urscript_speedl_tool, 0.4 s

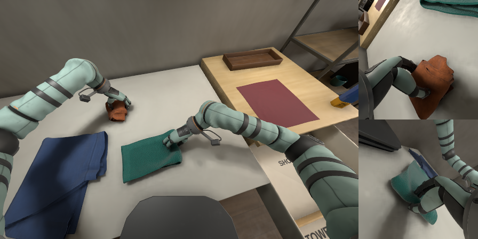R -21 454 167, -24 97 -7, -93 -25 -27, 27, tips 13 19 105, 18 59 105, 4 59 105. L -284 451 352, -29 95 -8, -92 -30 -25, 46, tips 12 -9 104, 18 -68 106, 3 -66 106. Base. Head 0 42. Camera 1232, 0 84 54, 100 0 0

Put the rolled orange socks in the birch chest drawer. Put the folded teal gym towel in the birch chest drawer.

speedl(in_tool([0.001, 0.012, 0.002, -0.21, 0.01, 0.00]), a=5) # right
rq_move(242) # right
set_thumb([0.000, 0.011, 0.000]) # right
set_index([0.000, -0.012, 0.000]) # right
set_middle([0.000, -0.009, 0.000]) # right
speedl(in_tool([0.000, 0.012, 0.004, -0.21, -0.02, 0.00]), a=5) # left
rq_move(152) # left
set_thumb([-0.002, -0.006, 0.002]) # left
set_index([-0.001, 0.014, 0.000]) # left
set_middle([0.000, 0.015, 0.000]) # left
set_base([0.000, 0.000, 0.000])
set_head([0.00, 0.00])
